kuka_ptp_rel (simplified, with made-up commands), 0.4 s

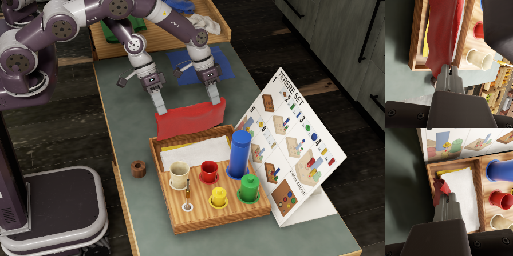R joints 1 57 5 69 -30 38 18, 633 -269 178, 24 -32 -92, 2 -94 33, 2. L joints -46 38 44 51 39 18 17, 452 -275 176, 24 -52 -82, 2 -84 54, 2. Torso joints 722. Base. Camera 232 -1383 1158, 20 70 -68, 96 -26 2

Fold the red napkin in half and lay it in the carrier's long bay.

R: PTP_REL {A1 1.94, A2 1.79, A3 -0.27, A4 -2.19, A5 -2.82, A6 0.83, A7 -0.47}
R: GRIP(0.0)
L: PTP_REL {A1 -0.78, A2 4.50, A3 -0.38, A4 -6.46, A5 4.75, A6 0.58, A7 -2.50}
L: GRIP(5.6)
